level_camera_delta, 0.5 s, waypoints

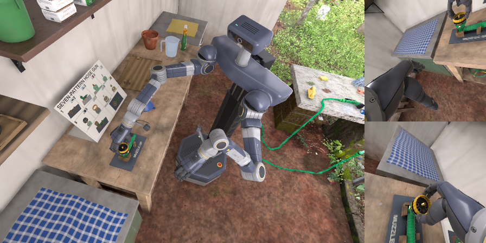R -219 853 440, -7 99 -8, -64 -10 -76, 53, tips 15 12 125, 24 80 125, 6 80 125, -10 43 56, -22 42 51. L 112 809 323, 0 100 0, 86 0 50, 96, tips 15 12 123, 21 -106 124, 4 -106 125, -13 -107 122, -28 -104 102. Base. Camera 982, 9 80 59, 99 -11 0

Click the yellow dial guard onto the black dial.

R501507500510500493485t501515499i499492500m500492499r500499500l500500500 L500500499 B500500500
